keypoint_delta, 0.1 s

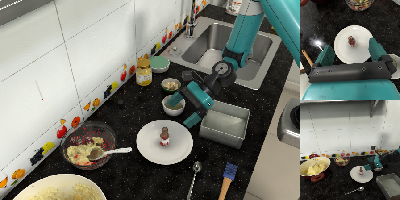R 102 625 603, -73 57 -37, -45 0 89, 94. Camera 764, 0 69 73, 100 0 0

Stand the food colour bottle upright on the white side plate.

done
